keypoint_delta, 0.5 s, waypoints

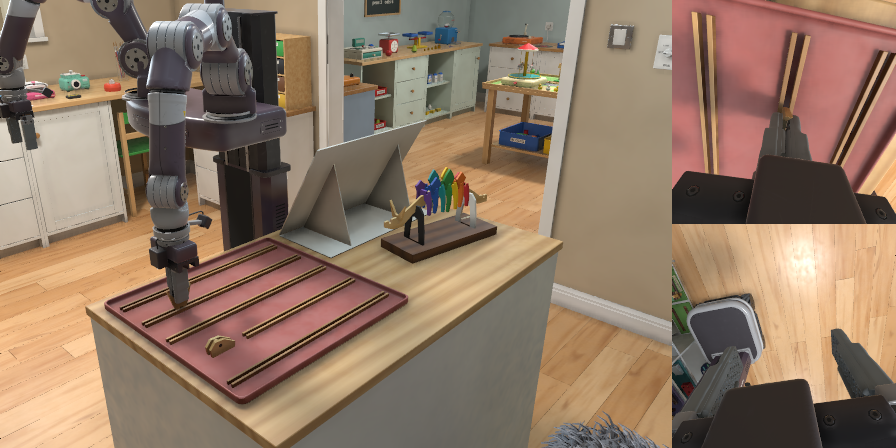R -892 452 1682, 0 100 0, -74 0 68, 94. L -319 608 1075, 0 100 0, -73 0 68, 5. Base. Camera 650, 0 39 92, 100 0 0

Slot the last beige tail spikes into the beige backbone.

R500500500500500500500500500 L553450522502500495498500506 B500500500
